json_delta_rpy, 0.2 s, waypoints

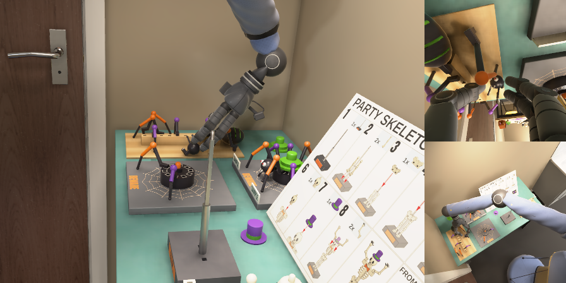R 875 -169 851, -44 42 -80, -78 -61 12, 38, tips 0 -31 177, 15 29 178, -15 29 178. Base. Camera 20 -826 1276, 75 55 -37, 61 -79 8

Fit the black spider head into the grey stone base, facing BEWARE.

{"arm": {"position": {"x": -1.9, "y": 3.3, "z": -4.0}, "rotation": {"roll": -1.3, "pitch": -1.1, "yaw": 3.1}, "thumb": {"thumb_x": 0.0, "thumb_y": 0.0, "thumb_z": -0.8}, "index": {"index_x": 0.0, "index_y": 0.8, "index_z": -0.2}, "middle": {"middle_x": 0.0, "middle_y": 0.1, "middle_z": -0.4}}}
